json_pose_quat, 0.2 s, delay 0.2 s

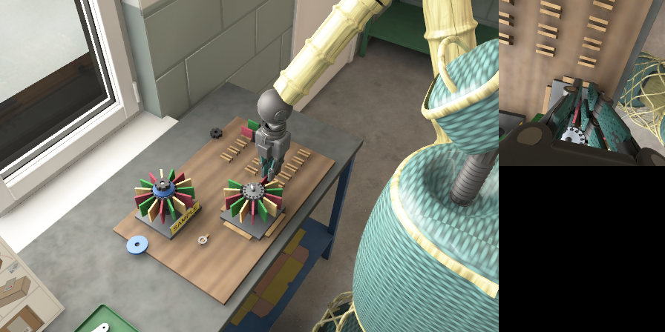R 512 -46 124, 1 0 -100, -100 1 -1, 11. Camera 59 681 1046, 40 -56 -73, -81 -59 0
{"arm": {"position": [0.512, -0.046, 0.124], "rotation": [0.003, -0.704, 0.710, -0.001], "gripper": 0.011}}

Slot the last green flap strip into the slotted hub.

{"arm": {"position": [0.549, -0.078, 0.146], "rotation": [0.003, -0.790, 0.613, -0.001], "gripper": 0.015}}
